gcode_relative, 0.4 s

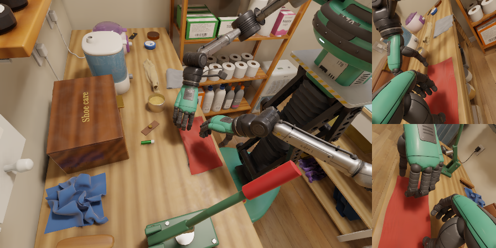R 464 -55 71, 1 2 -100, 43 90 2, 46, tips 15 16 124, 21 77 126, 4 77 125, -13 78 122, -27 80 110. L 393 41 73, 12 2 -99, -43 90 -3, 46, tips 15 -16 125, 21 -77 125, 4 -77 125, -13 -78 122, -27 -80 109. Base. Camera 647 362 614, -24 -58 -78, -96 27 10

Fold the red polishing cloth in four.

T1 G91 G1 X8.0 Y25.8 Z-13.7 A0.3 B0.9 C13.0 S46.3
T2 G91 G1 X-2.0 Y-20.9 Z-13.9 A0.5 B-1.6 C-12.7 S46.1
